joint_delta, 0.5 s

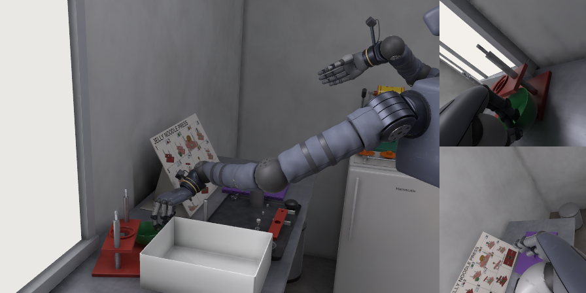R joints 95 12 -64 122 47 -99 162, 458 109 504, 38 84 -38, 81 -50 -30, 96, tips 15 -12 123, 21 106 124, 4 106 125, -13 107 122, -28 104 102. L joints 36 49 -37 54 1 -91 96, 467 687 49, -23 35 -91, 12 -92 -38, 0, tips 15 -40 125, 24 -54 126, 6 -55 125, -11 -43 56, -22 -42 51. Torso joints 849. Base. Camera -732 1150 711, 84 -46 -30, -47 -88 4

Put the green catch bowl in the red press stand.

Rt500500500 L508501517426503520508500t502483494i498509496m500509496r500500500l501500501 B500500500
